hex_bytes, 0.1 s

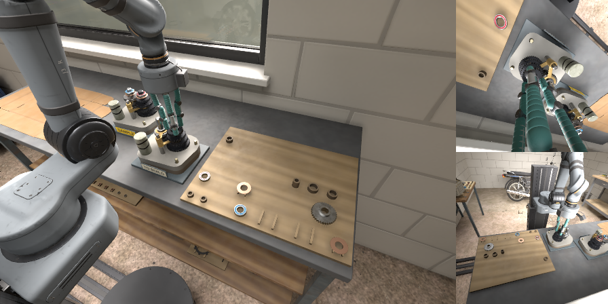R -189 425 553, 0 100 -1, -66 -1 -75, 37. Base. Camera 557, -3 70 71, 100 4 0

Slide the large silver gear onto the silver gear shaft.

80080175A800800800B61800800800
